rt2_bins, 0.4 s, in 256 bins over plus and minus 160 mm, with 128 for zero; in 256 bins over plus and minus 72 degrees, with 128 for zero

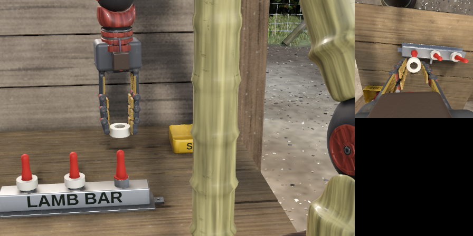R 599 379 184, 1 0 -100, -29 96 0, 42. Camera -577 209 604, 94 4 -33, 4 -100 0

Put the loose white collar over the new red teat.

0 121 128 78 128 128 130 189
